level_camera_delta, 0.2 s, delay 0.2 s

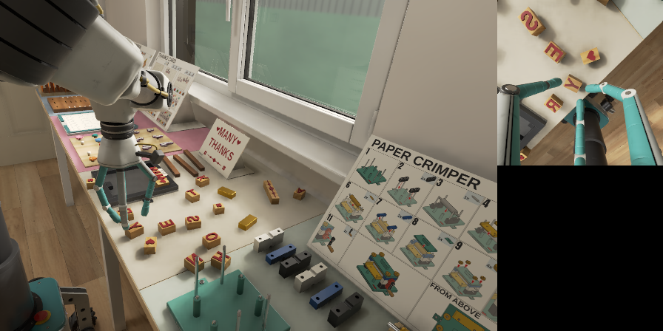R -233 445 580, 0 100 0, -66 0 -75, 41, tips 0 -45 199, 16 9 200, -16 9 199. Base. Camera 495, 4 44 90, 100 -9 0

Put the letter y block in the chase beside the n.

R500524501500500500499t500500500i500500500m500500500 B500500500
